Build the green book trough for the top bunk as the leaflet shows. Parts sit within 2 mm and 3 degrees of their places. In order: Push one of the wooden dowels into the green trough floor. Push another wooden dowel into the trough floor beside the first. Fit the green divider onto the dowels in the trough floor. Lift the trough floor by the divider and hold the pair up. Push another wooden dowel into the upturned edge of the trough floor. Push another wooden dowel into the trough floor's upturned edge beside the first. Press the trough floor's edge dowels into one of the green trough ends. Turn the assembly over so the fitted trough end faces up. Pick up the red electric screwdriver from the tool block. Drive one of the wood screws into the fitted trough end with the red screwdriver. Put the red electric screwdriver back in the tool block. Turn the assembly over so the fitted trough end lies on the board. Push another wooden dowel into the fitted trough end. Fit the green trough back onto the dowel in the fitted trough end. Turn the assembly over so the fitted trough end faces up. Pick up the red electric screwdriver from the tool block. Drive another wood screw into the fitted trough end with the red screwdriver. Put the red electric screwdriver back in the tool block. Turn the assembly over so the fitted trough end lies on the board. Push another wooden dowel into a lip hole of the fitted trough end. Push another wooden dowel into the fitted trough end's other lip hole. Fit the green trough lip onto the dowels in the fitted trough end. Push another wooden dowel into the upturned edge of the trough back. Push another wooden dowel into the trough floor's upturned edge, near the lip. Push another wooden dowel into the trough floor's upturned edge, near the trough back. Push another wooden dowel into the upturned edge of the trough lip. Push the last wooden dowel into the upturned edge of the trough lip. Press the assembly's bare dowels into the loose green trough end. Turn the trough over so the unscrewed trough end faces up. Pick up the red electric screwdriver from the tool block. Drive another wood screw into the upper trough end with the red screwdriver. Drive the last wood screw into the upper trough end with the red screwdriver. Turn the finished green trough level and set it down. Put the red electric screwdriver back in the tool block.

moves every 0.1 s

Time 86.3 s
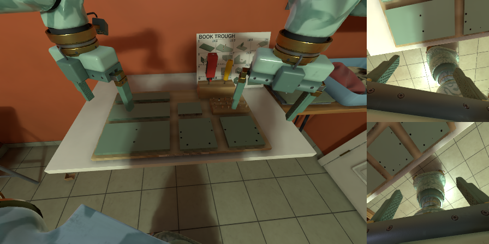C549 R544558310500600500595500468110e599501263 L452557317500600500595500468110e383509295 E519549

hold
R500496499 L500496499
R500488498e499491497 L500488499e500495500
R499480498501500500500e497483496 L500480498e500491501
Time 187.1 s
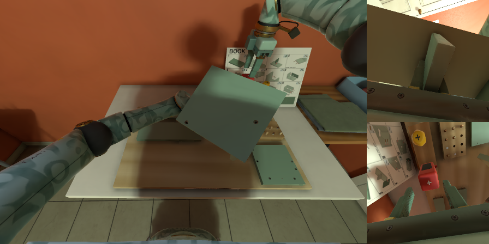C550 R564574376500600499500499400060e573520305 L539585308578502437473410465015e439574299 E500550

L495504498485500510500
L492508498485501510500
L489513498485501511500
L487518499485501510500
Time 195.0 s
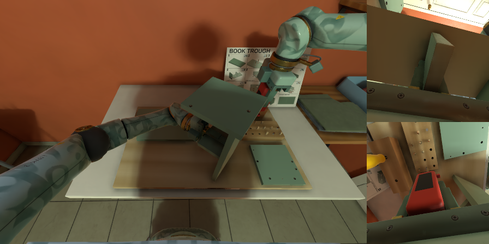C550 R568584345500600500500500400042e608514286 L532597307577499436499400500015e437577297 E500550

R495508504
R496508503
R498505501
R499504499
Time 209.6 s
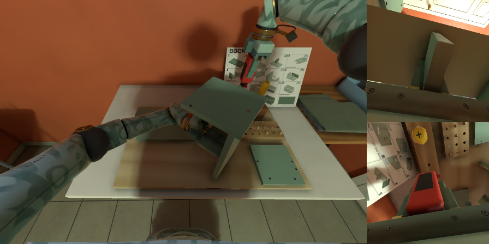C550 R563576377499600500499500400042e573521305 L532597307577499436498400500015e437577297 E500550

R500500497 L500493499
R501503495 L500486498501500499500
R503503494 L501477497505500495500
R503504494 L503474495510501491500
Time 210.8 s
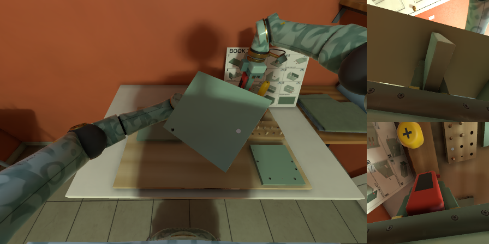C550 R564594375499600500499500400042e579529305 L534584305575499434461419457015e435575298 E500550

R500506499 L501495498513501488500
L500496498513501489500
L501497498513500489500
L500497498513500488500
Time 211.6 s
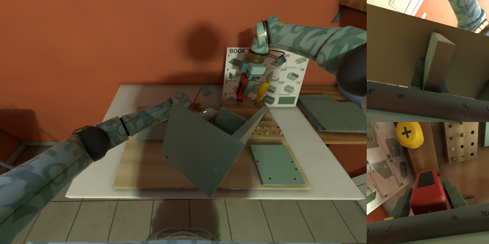C550 R564592375499600500499500400060e579528305 L535583304574498432437463432015e437577297 E500550

R499451498 L500497498513500489500
R499454498 L500497499512500488500
R500471499 L501498499512500488500
R500489499 L500498499512500488500
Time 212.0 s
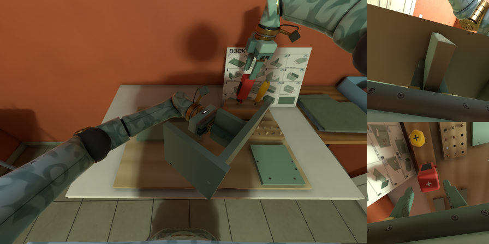C550 R564575376499600500499500400060e577519304 L535583304573499432432491427015e438578297 E500550

L500498499512500488500
L500498499512500489500
L501498498512500489500
L501498498512500488500
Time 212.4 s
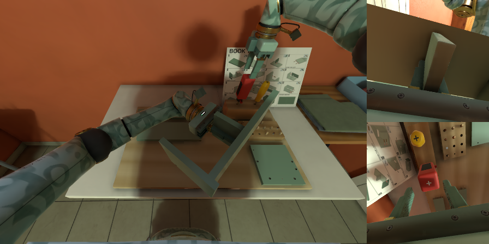C550 R564574375499600500499500400060e577519304 L535583303573499431433519429015e439578297 E500550

L500498499512500488500
L500498499512501488500
L500498499512501488500
L501498498512500488500
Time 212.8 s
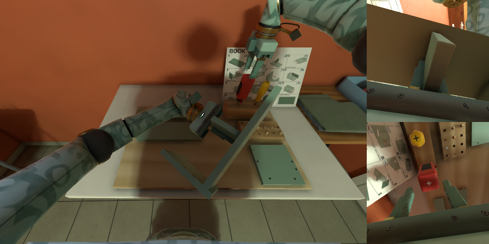C550 R564574375499600500499500400060e577519304 L535583303571499430438546436015e440578296 E500550

L500498498512500488500
R502498497500500499460 L500498498512500488500
R515494486500502494460 L500499499512500488500
R529492474499503488460 L500499498512500487500
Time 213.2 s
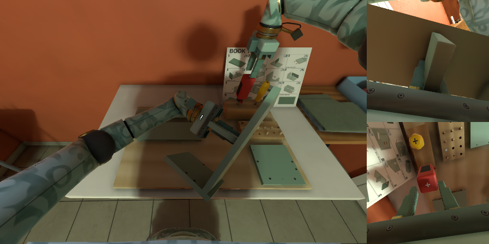C550 R567574373503600500498500400027e581517302 L535583303571499430450569448015e441579296 E500550

R535500464498504485490 L501499498512500487500
R533513460498505484500 L501499498512500488500
R528526461498506484500 L500500499512500488500
R524534464498506484500 L500500498512500487500
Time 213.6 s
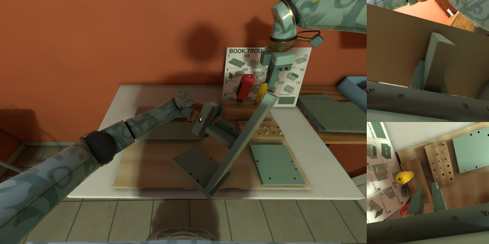C550 R580578358525597497492499400017e595512294 L535583303570499429466587465015e441580296 E500550

R520539468497506484500e512512497 L501501497512500487500
R517542472497506484500e506520504 L501501497513500487500
R515544475497506483500e500525507 L501503497513500487500
R514545477497506483500e494528511 L501506496512500487500
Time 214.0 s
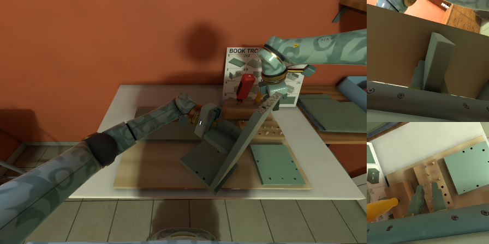C550 R588596346547588490483499402017e598519295 L536584302570499429485598484015e442581295 E500550

R511545478497507483500e488529513 L502511493512500488500
R509543480498506484500 L503514492511500489500
R506534486499504489500 L502515494506500493500
R502521494500502495500 L501511497
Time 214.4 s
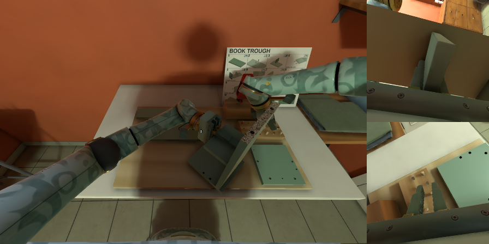C550 R592614338564575483474500403017e593530300 L537591299570499428501600500015e444584293 E500550

R500509498 L500505498500500500500
R500502499
L499498500500500499500
L500498500
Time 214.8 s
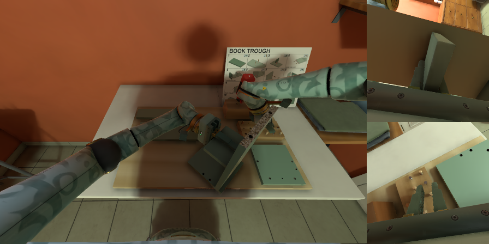C550 R592617338565574483474500403017e592532300 L537592299570500428501600500015e444584293 E500550

L500498499500500499500
L500498499
hold
hold
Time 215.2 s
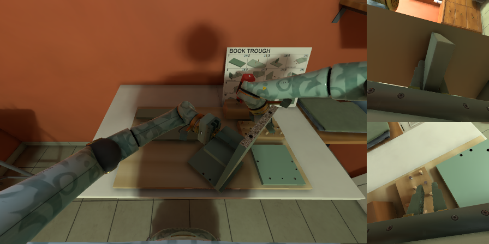C550 R592617338564575483474500403017e592532300 L537592299570500428501600500015e444584293 E500550

R500501499
R499506498
R498512498499500500500
R498514499
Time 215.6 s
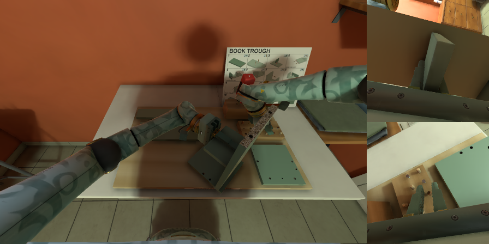C550 R592620337564574482474499403017e591534301 L537592299570500428501600500015e444584293 E500550

R499512499
R500507499
R500502499
hold
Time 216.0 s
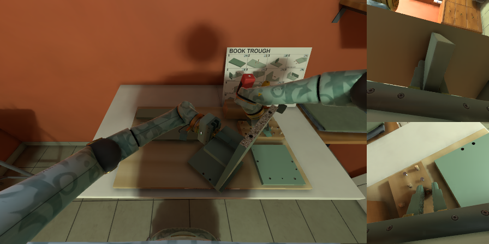C550 R592623337564574482474499403017e590537301 L537592299570500428501600500015e444584293 E500550

R499499499500500500483
hold
hold
hold
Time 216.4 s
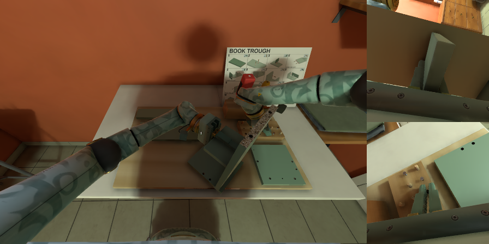C550 R591623337564574482474499403006e590537301 L537592299570500428501600500015e444584292 E500550

R500497499
R500488499
R499477498500501500500
R491473490500507500500
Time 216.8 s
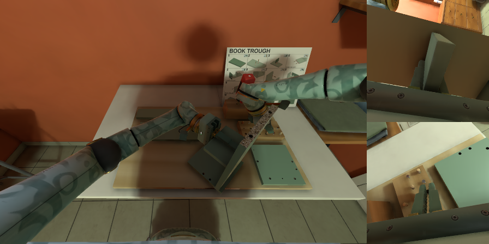C550 R591617337564575481472500404006e591533301 L537592299570500428501600500015e444584293 E500550

R483475482500513499500 L500498499500500498500
R479482479500517499500
R478488478499519500500
R480492479499519500500
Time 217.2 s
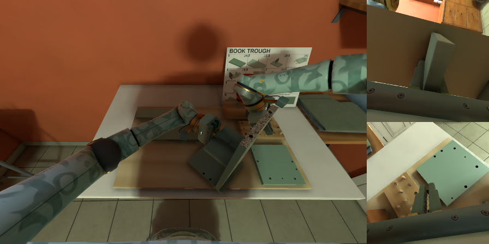C550 R582610328558574466449500414006e590529301 L537592299570500428501600500015e444584293 E500550

R483494481500519500500
R485496483500520500500
R486497485500520500500
R487499486500520500500
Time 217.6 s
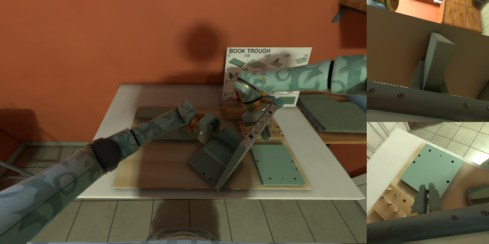C550 R576608321546574451427500432006e591530301 L537592299570500428501600501015e444584293 E500550

R488500488500519501500
R489500490500519501500
R490500491500519500500
R490501492499519500500
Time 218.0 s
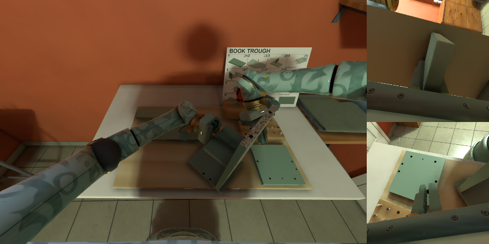C550 R571609317530574440411500455006e594534300 L537592299570500428501600501015e444584293 E500550

R491501494500519500500
R492501495500519500500
R492501496500519500500e511513493
R492501497500520500500
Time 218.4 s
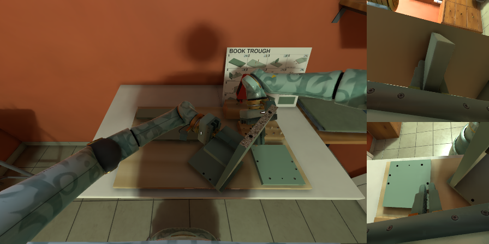C550 R568610316512574434402500482006e597538298 L537593299570500428501600501015e444584293 E500550

R492501499500519501500
R491501500500519501500
R491501501500519500500
R491501502500519500500
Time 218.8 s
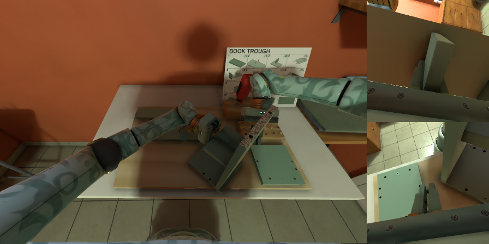C550 R564611316493574433401500511006e602543295 L537593299570500428501600501015e444584293 E500550

R490501503500519500500
R489502504500519500500
R488502504500519500500
R486502505500520500500
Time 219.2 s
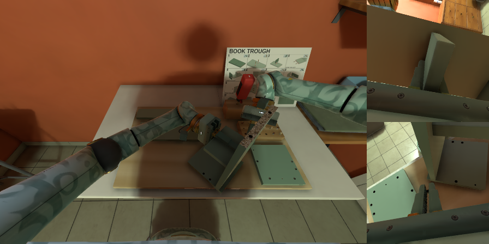C550 R559612318474574438408501539006e605548292 L537593299570500428501600501015e444584293 E500550

R483502507501520501500
R479504508501519501500
R474507507500518500500
R467511500500517500500
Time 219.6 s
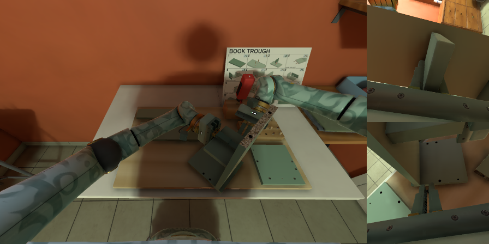C550 R549614321458574447422501563006e606553289 L537593299570500428501600501015e444584293 E500550

R465514494500514500500
R475515492500508500500
R487514494
R496509496
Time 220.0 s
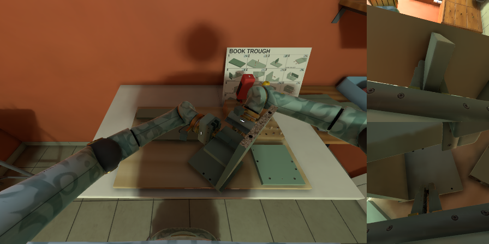C550 R540621319453574452429501570006e605560288 L537593299570500428501600501015e444584293 E500550

hold
hold
hold
R499501500
R498503501
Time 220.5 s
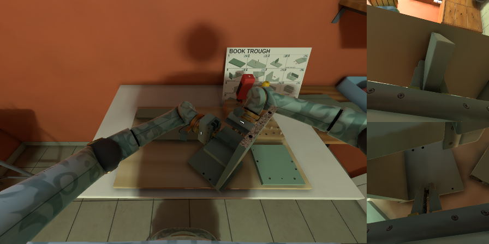C550 R540621319453574452429501570006e605560288 L537593299570500428501600501015e444584293 E500550

R498505500
R499505499
R500505499
R500504500
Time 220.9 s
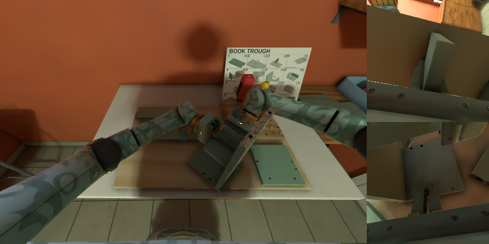C550 R540624319453574452428501570006e604561288 L537593299570500428501600501015e444584293 E500550

R500503500
hold
hold
R500500499 L499498499
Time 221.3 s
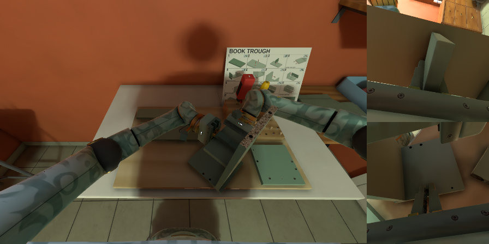C550 R540624319453574452428501570006e604562288 L537593299569500428501600501015e444584293 E500550

R500500499501500500510
R500500499500500500508
hold
hold
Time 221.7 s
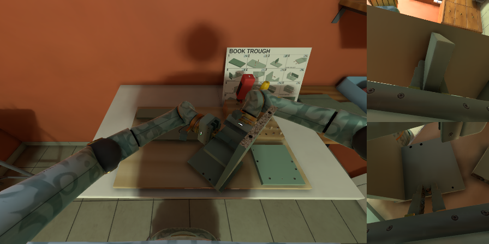C550 R540624319453574452429500570014e604562288 L537593299570500428501600501015e444584293 E500550

R500498500
R500491499
R500485499
R500488499
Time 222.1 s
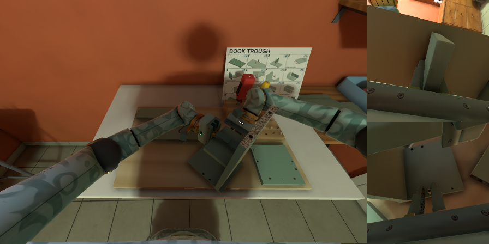C550 R540621319453574452429501570014e605560288 L537593299570500428501600501015e444584293 E500550

R499494499
hold
hold
R500500500500500500486
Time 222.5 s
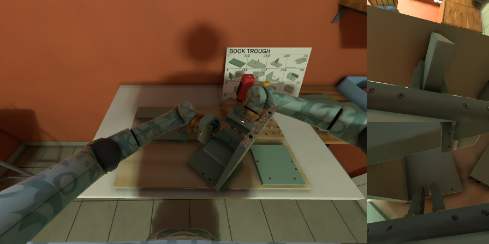C550 R540620319453574452429501570014e605560288 L537593299570500428501600500015e444584293 E500550

hold
hold
hold
R500499499
R502500497
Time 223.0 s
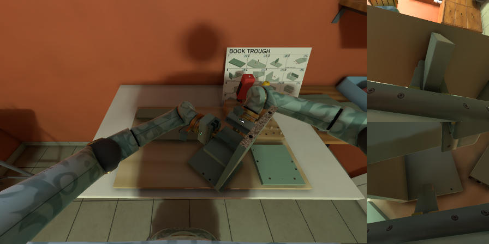C550 R540620319453574452429501570000e605560288 L537593299570500428501600500015e444584293 E500550

R503502496
R502506497
R501509499
R500511500
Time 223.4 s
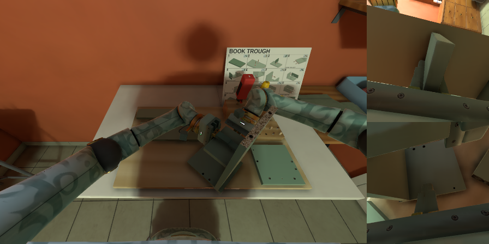C550 R541622318453574451428500570000e606561287 L537593299569500428500600500015e444584293 E500550

R500513500
hold
hold
hold
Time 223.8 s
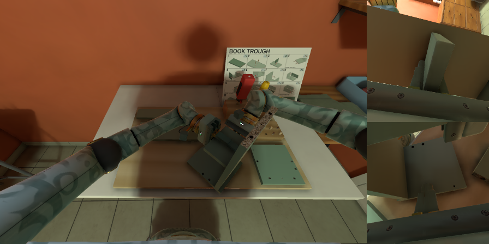C550 R541624318453574452429500570000e605561288 L537593299569500428500600501015e444584293 E500550

hold
R498509497
R497510496
R497510495
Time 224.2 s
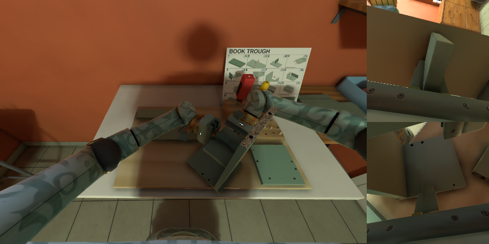C550 R541625319453574452429500570000e605562288 L537593299569501428500600500015e444584293 E500550

R497509495500500499500
hold
hold
hold
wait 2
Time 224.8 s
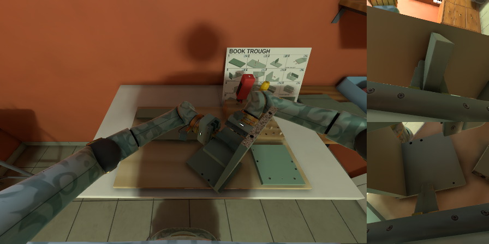C550 R541625319453574453429500571000e605562287 L537593299569500428499600500015e444584293 E500550

hold
R496501494
R496497494
R496492495
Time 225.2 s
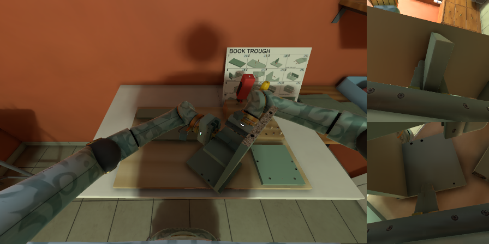C550 R541624318453575453429500571000e605562287 L537593299570500428499600500015e444584293 E500550

R496490496
R498493498
hold
hold
hold
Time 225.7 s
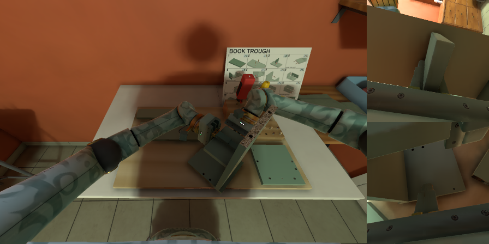C550 R540622317453574452429500570000e606561287 L537593299570499428501600500015e444584292 E500550

R499494499
R501488500 L500498499500500499500
R508476508
R515468515
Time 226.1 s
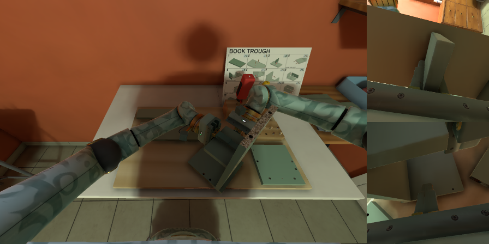C550 R541617319453574452429500570000e607558287 L537593299570500428501600501015e444584293 E500550

R512477511 L499497500
R504491503 L500497500500500499519
L500497500
hold
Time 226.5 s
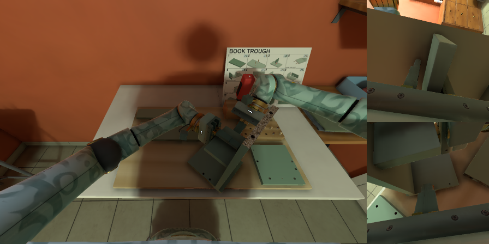C550 R544611322453574452429500570000e607554288 L537592300570499428502600501034e444584293 E500550

hold
R500497501501499501535 L499501501500499500500
R498479506505498503500 L494500506500493500500
R496460513510496505500 L488500511499486500500
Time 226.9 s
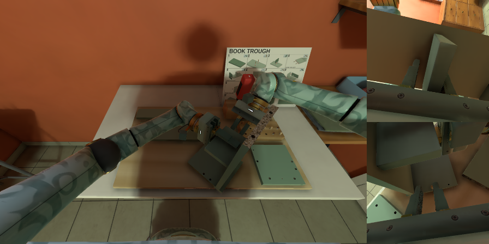C550 R544607323452575454428497569035e608553288 L536592301572499431502600501034e442585292 E500550

R493450516514494507500 L484500514499482500500
R490449517516494508500 L484500515500482500500
R489449517516494509500 L483500517500482500500
R488448516516493509500 L480500519499482500500
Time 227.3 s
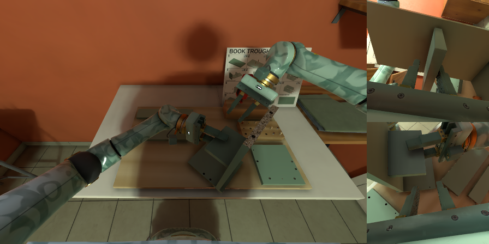C550 R541586331447578467424474560035e609545289 L530592307588499453502600501034e428592285 E500550

R486447514516493509500 L477500522499482500500
R483448513516494509500 L477500522499482500540
R482449512516494509500 L486500515497485504540e480506486
R481451511516493509500 L495499507493488509540e484501492
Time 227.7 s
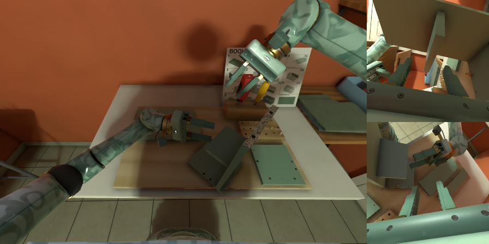C550 R534564337440577480424452543035e608537291 L522592316597500476499600499074e417595279 E500550

R481454510516493509500 L500498503491489511536
R480458509516494509500 L500500502491489511500
R481463508516494509500 L499502503491489511500
R482469507516494509500 L498503503490488512500
